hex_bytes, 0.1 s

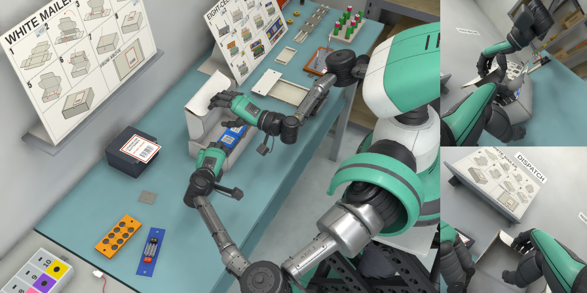R -12 1051 1048, -68 61 40, -53 -79 31, 52, tips 15 14 125, 21 80 126, 4 82 125, -12 81 121, -27 82 109. L -6 1147 934, 13 86 50, -21 51 -83, 59, tips 15 -10 124, 21 -84 125, 4 -84 125, -13 -85 122, -27 -84 111. Base. Camera 2062, -1 75 66, 100 1 0

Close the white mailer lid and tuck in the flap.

7FB8417638847FD7FD6B78008008008008008008008008008008008008008008008008008008008008006DA800800800800800800800800800800800800800800800800800800
